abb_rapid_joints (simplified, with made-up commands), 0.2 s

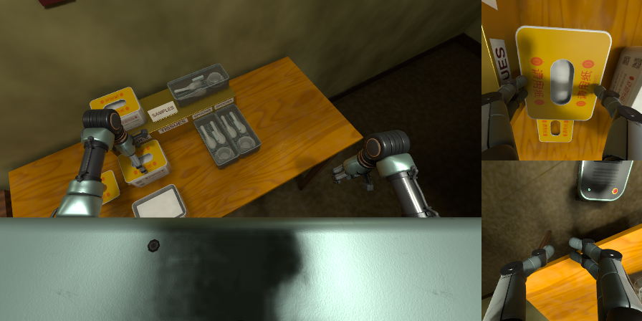R joints -11 32 110 31 -96 -85, 363 -361 145, 0 1 -100, -10 99 1, 23, tips 0 -20 146, 12 19 147, -12 19 147. L joints 7 24 86 24 -94 28, 452 388 114, -1 0 -100, -87 -49 1, 103, tips 0 59 146, 12 -60 147, -12 -62 146. Torso joints 945. Base. Head 0 65. Camera 113 0 834, 42 0 -91, 0 -100 0
T_ROB_R: MoveAbsJ [-11.1,31.5,110.4,31.4,-96.2,-85.1], v10, fine, tool0;
T_ROB_R: g_MoveTo 22.7;
T_ROB_R: Set_thumb [0.0,-20.5,145.7];
T_ROB_R: Set_index [11.5,19.2,146.9];
T_ROB_R: Set_middle [-11.5,19.5,146.7];
T_ROB_L: MoveAbsJ [7.4,23.7,85.7,23.6,-94.1,27.7], v10, fine, tool0;
T_ROB_L: g_MoveTo 103.2;
T_ROB_L: Set_thumb [0.0,59.5,145.6];
T_ROB_L: Set_index [11.5,-59.9,146.6];
T_ROB_L: Set_middle [-11.5,-61.8,146.4];
Set_torso [945.0];
Set_base [0.0,0.0,0.0];
Set_head [0.0,65.3];

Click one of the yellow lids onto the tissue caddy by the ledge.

T_ROB_R: g_MoveTo 22.6;
T_ROB_R: Set_thumb [0.0,-21.0,145.8];
T_ROB_R: Set_index [11.5,19.3,146.9];
T_ROB_R: Set_middle [-11.5,19.3,146.6];
T_ROB_L: g_MoveTo 101.7;
T_ROB_L: Set_thumb [0.0,61.6,145.5];
T_ROB_L: Set_index [11.5,-57.1,146.6];
T_ROB_L: Set_middle [-11.5,-58.2,146.5];
